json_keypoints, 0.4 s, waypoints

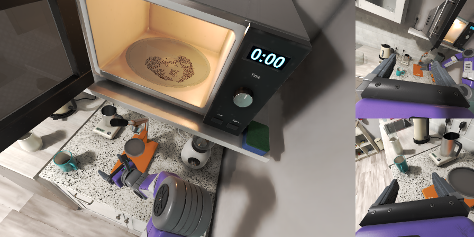R 472 -258 216, 77 40 -50, 46 -89 0, 88. L 295 263 585, 67 -74 -8, -72 -67 16, 94. Camera 127 -261 959, 50 -41 -76, -44 -88 18
{"right": {"points": [380.2, -305.9, 276.2, 447.2, -210.2, 215.6, 497.2, -305.9, 215.9]}, "left": {"points": [214.9, 351.9, 595.2, 253.9, 225.0, 594.5, 336.4, 301.6, 576.3]}}

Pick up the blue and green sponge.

{"right": {"points": [333.3, -353.1, 354.6, 408.5, -270.7, 286.7, 443.9, -367.5, 286.6]}, "left": {"points": [214.8, 352.0, 595.3, 253.9, 225.1, 594.5, 336.3, 301.7, 576.4]}}
